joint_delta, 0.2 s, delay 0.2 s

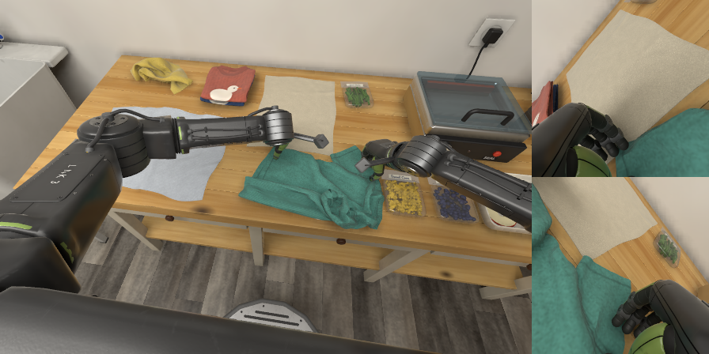R joints 58 50 -79 100 36 -54 45, 542 -222 856, 3 -11 -99, 97 26 0, 30, tips 15 24 124, 21 69 125, 4 69 125, -13 70 122, -28 72 109. L joints 68 17 -91 81 32 -70 69, 579 41 857, 1 13 -99, -100 7 0, 30, tips 15 -24 124, 21 -69 125, 4 -69 125, -12 -70 122, -28 -72 110. Torso joints 471. Base. Head 8 56. Camera 107 9 1428, 54 8 -83, 14 -99 0

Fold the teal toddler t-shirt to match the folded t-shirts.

R499500500500499501500493t499506500i500496500m500496500r501494500l500495500 L499504500506499499501493t500495500i501505500m500505500r500505500l500505500 E499500
